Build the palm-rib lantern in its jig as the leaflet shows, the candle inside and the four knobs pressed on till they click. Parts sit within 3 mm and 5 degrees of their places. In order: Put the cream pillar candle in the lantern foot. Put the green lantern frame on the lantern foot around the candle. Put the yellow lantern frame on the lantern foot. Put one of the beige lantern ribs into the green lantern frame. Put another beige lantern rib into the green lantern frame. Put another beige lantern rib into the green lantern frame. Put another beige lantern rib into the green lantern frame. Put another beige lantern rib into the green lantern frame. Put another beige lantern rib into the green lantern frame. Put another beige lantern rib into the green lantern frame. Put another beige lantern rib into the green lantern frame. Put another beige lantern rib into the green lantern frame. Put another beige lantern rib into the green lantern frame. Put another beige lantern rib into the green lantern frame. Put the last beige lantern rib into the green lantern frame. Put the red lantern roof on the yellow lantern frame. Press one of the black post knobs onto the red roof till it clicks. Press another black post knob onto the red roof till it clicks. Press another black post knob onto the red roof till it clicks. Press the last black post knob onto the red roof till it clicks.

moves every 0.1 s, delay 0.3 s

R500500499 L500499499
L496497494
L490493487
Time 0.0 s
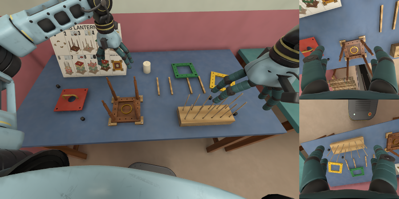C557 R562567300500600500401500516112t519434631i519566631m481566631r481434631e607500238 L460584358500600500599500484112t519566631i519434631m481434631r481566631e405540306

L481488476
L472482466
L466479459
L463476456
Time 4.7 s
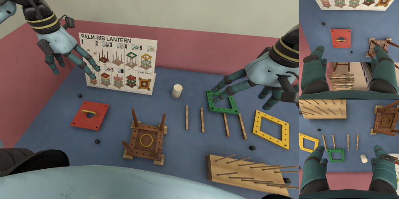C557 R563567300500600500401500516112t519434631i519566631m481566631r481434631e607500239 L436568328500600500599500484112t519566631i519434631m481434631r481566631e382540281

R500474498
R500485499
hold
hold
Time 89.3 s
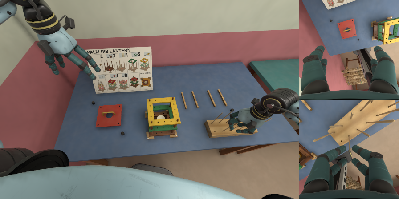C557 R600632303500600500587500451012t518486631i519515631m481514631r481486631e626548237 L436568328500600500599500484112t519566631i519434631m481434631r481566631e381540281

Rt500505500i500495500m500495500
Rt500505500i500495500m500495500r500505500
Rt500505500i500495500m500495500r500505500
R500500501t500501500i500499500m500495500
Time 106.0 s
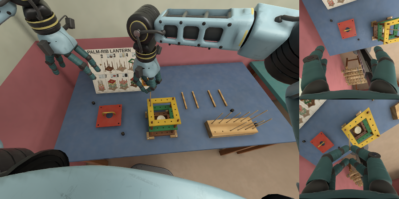C557 R496588326502600497587497451001t518493632i519511632m481507631r481493631e564526294 L436569328500600500599500484112t519566631i519434631m481434631r481566631e382540281

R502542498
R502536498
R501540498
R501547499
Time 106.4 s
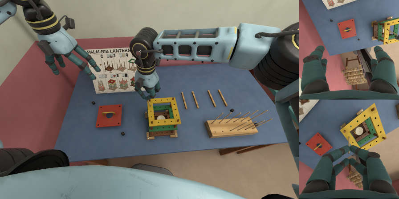C557 R496602326502600496587496451000t518495631i519509631m481507631r481494631e563532295 L436569328500600500599500484112t519566631i519434631m481434631r481566631e382540281

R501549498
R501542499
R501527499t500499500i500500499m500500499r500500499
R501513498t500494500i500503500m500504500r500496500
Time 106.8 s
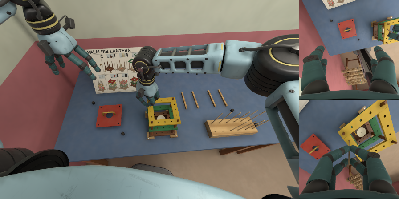C557 R496616326502600496587496451000t518495631i519509631m481507631r481493631e562539297 L436569328500600500599500484112t519566631i519434631m481434631r481566631e382540281

Rt500490500i500506500m500507500r500493500
hold
Rt500492501
Rt500494501
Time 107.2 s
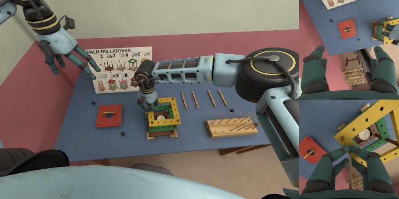C557 R496627326502600496587496451000t518494631i519509631m481508631r481493631e560545297 L436569328500600500599500484112t519566631i519434631m481434631r481566631e382540281

Rt500495501
Rt500495501
hold
Rt500497501
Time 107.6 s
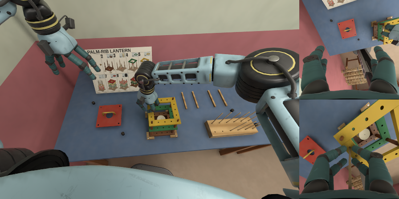C557 R496627326502600497587497451011t519487630i519514631m481514631r481487631e560545297 L436569328500600500599500484112t519566631i519434631m481434631r481566631e382540281

Rt500497501
Rt500498502
R501497499t500496502i500502500m500502500r500497500
R501491499t500495502
R500481498502500499500r500498500e500486499
R498471495504500498500t500500499e498476498
R495464490507500496500t500503499e496471497
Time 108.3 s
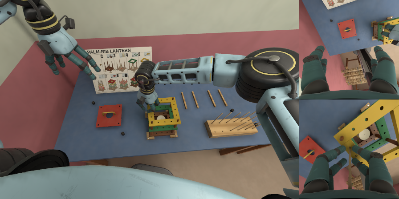C557 R496627326502600497587497451014t519485631i519514631m481514631r481486631e560545297 L436569328500600500599500484112t519566631i519434631m481434631r481566631e382540281

R492461485508500495500
R490460482509499494500
R489460481510500493500
R490463482510500494500
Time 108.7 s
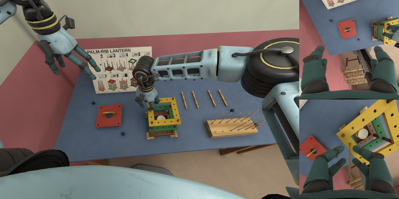C557 R496619325504600501587497451018t519482632i519516631m481516631r481484631e560538296 L436569328500600500599500484112t519566631i519434631m481434631r481566631e382540280

R491469485509500495500
R495479489506500496500
R497488493
hold
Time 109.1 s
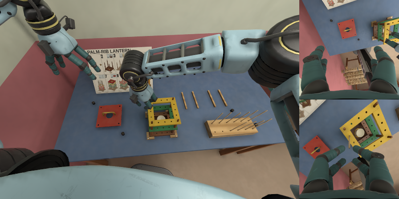C557 R492607320510599512587497450016t519483631i519516631m481516631r481484631e557529295 L436569328500600500599500484112t519566631i519434631m481434631r481566631e382540281

hold
hold
hold
hold
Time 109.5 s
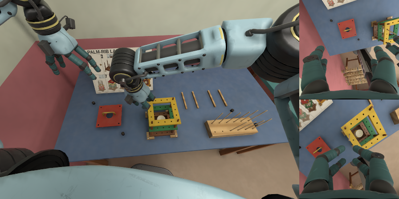C557 R491601317514598517587497450016t519483631i519516631m481516631r481484631e555524293 L436569328500600500599500484112t519566631i519434631m481434631r481566631e382540281

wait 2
R506508505t500502499i500498499m500498499r500502499
R510517510
R510522511i500499500
R508521507t500501500i500499500
R504516503m500499500r500501500
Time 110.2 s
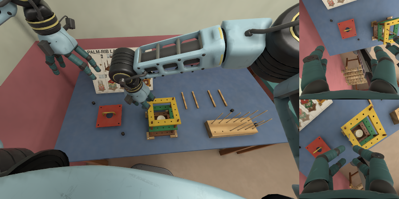C557 R491602317514598517587497450016t519484631i519516631m481516631r481484631e555525293 L436569328500600500599500484112t519566631i519434631m481434631r481566631e382540281

R502510501
R501505499
R501502499
Rt500501500
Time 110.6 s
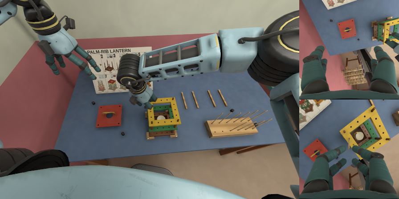C557 R493609321514598517587496450013t519485631i519515630m481514630r481486630e556528294 L436569328500600500599500484112t519566631i519434631m481434631r481566631e382540281

hold
Rt500504500i500497501m500497501r500503501
hold
Rt500504501i500497501m500497501r500503501
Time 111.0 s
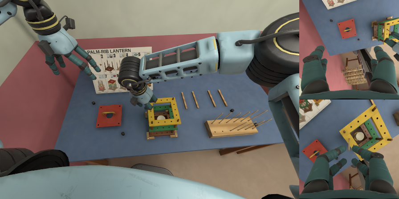C557 R493610321514598517587496450012t519486631i519514630m481514630r481486630e556529295 L436569328500600500599500484112t519566631i519434631m481434631r481566631e382540281

Rt500504500i500496500m500496500r500504500
Rt500504500i500495500m500495500r500505500
Rt500505500i500495500m500495500r500505500
Rt500501500i500499500m500495500r500505500
Rt500502499i500497498m500498499r500502499
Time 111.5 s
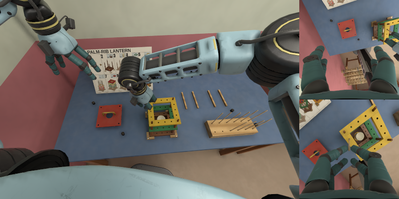C557 R493610321514598517587497450004t519491631i519511631m481511631r481489631e556529295 L436569328500600500599500484112t519566631i519434631m481434631r481566631e382540281

Rm500499499
hold
Ri500497499r500501499
hold
hold
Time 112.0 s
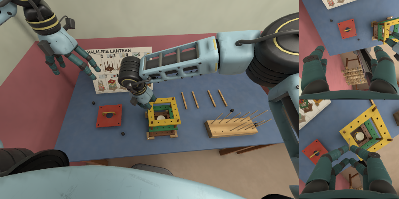C557 R493610321514598517587497450002t519492631i519510631m481507631r481493631e556529295 L436569328500600500599500484112t519566631i519434631m481434631r481566631e382540281

R500498498
R500495499499500501500
R503492503495500504500
R508491508491500508500
R511492511487500511500
R512494512487500511500
R510497509490500508500
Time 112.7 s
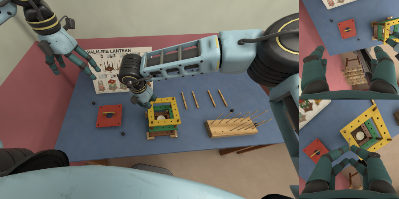C557 R494609322512598514587497450002t519492631i519510631m481507631r481493631e557529295 L436569328500600500599500484112t519566631i519434631m481434631r481566631e382540281

hold
R502499500498500502500
hold
hold
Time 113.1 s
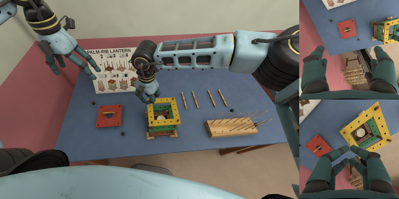C557 R496607325501600501587500451002t519492631i519510631m481507631r481493631e564533295 L436569328500600500599500484112t519566631i519434631m481434631r481566631e382540281

hold
hold
hold
R501500499
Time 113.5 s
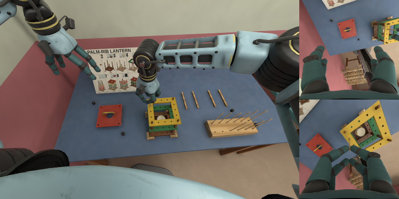C557 R496607325500600500587500451002t519492631i519510631m481507631r481493631e565533295 L436569328500600500599500484112t519566631i519434631m481434631r481566631e382540281

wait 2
R501501499
R501502499
R501505498
R501509498
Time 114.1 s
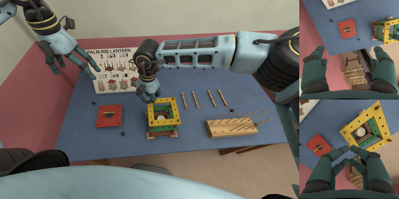C557 R496607325500600500587500451002t519492631i519510631m481507631r481493631e565533295 L436569328500600500599500484112t519566631i519434631m481434631r481566631e382540281

R501521498
R501532499
R501540499
R501542499
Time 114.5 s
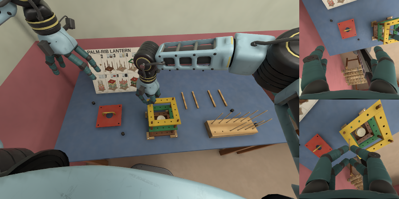C557 R496609325500600500587500451002t519492631i519510631m481507631r481493631e565534296 L436569328500600500599500484112t519566631i519434631m481434631r481566631e382540281

R501536499
R501527499t500501499i500497499
R501516498t500501500i500499500m500499500r500501500
Rt500499500i500501500m500501500r500499500
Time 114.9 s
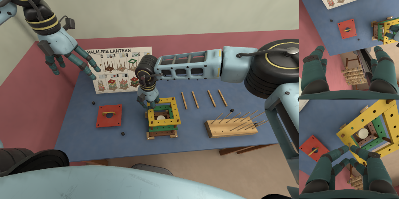C557 R497622325500600499587500451002t519492631i519510631m481507631r481493631e563540296 L436569328500600500599500484112t519566631i519434631m481434631r481566631e382540281

Rt500497500i500504500m500504500r500496500
Rt500494500i500506500m500506500r500494500
Rt500493500i500506500m500506500
Rt500494500i500506500r500496500
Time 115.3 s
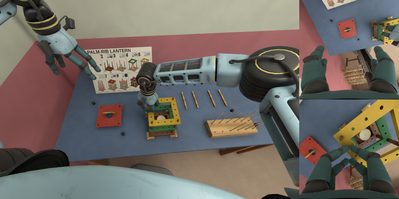C557 R497627325500600500587500451003t519492631i519510631m481508631r481492631e562544297 L436569328500600500599500484112t519566631i519434631m481434631r481566631e382540281

Ri500505500
Rt500497500
Ri500502500
Rt500501500i500497500m500498500r500502500
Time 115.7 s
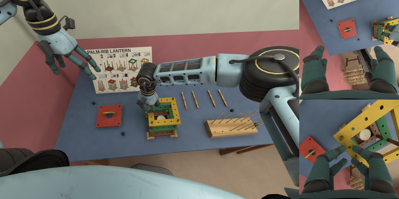C557 R497627325500600500587500451014t519485631i519516631m481513631r481487631e562544297 L436569328500600500599500484112t519566631i519434631m481434631r481566631e382540281

Rt500502500
hold
hold
Rt500501500i500498500
R505497498t500502499i500497499m500499499r500502499
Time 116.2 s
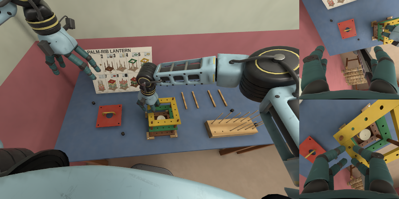C557 R497627325500600500587500451014t519485631i519515631m481512631r481488631e562544297 L436569328500600500599500484112t519566631i519434631m481434631r481566631e382540281

R512493497i500498499r500501499
R526488494t500500501i500501500m500503500r500498500
R541484491t500499501r500497501e536482493
R555484489m500503501
R565487487i500501501
R570491485
